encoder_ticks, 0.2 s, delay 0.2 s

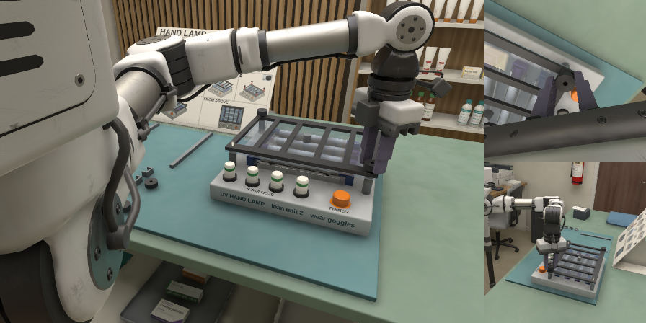R joints -25 93 80 99 86 100 155, 706 -216 116, 0 0 -100, -77 -64 0, 27. Torso joints 622. Base. Camera 145 -184 394, 82 32 -48, 36 -93 1
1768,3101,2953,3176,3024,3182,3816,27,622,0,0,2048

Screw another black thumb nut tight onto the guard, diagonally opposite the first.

1768,3102,2954,3176,3023,3181,3779,42,622,0,0,2048
